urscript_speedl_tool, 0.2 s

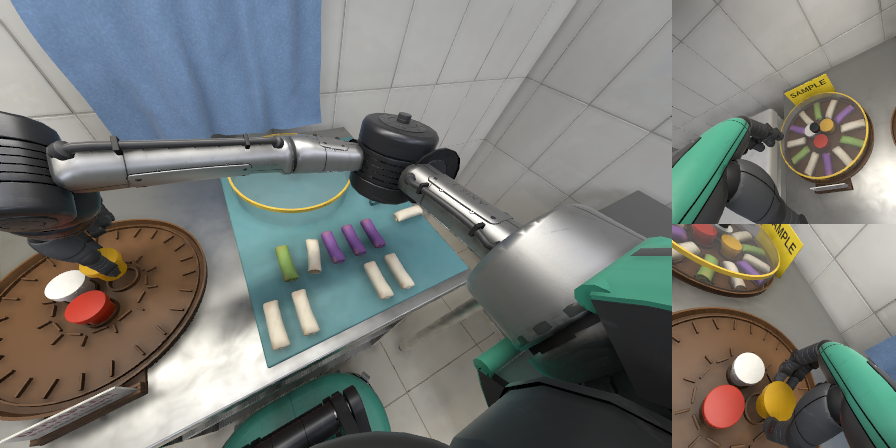R -308 317 160, 0 100 0, -87 0 49, 38, tips 15 20 124, 25 72 125, 6 72 125, -10 43 56, -22 41 51. L -535 88 -80, 0 100 0, 71 0 -71, 96, tips 15 12 123, 21 -106 124, 4 -106 125, -13 -107 122, -28 -104 102. Base. Head -26 38. Camera 387, 8 77 63, 99 -11 0

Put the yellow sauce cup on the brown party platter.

speedl(in_tool([0.002, 0.000, 0.014, 0.00, 0.00, 0.00]), a=5) # right
rq_move(194) # right
set_thumb([0.000, 0.000, 0.000]) # right
set_index([0.000, 0.000, 0.000]) # right
set_middle([0.000, 0.000, 0.000]) # right
set_ring([0.000, 0.000, 0.000]) # right
set_little([0.000, 0.000, 0.000]) # right
speedl(in_tool([0.000, 0.000, 0.000, 0.00, 0.00, 0.00]), a=5) # left
rq_move(0) # left
set_thumb([0.000, 0.000, 0.000]) # left
set_index([0.000, 0.000, 0.000]) # left
set_middle([0.000, 0.000, 0.000]) # left
set_ring([0.000, 0.000, 0.000]) # left
set_little([0.000, 0.000, 0.000]) # left
set_base([0.000, 0.000, 0.00])
set_head([0.00, 0.00])
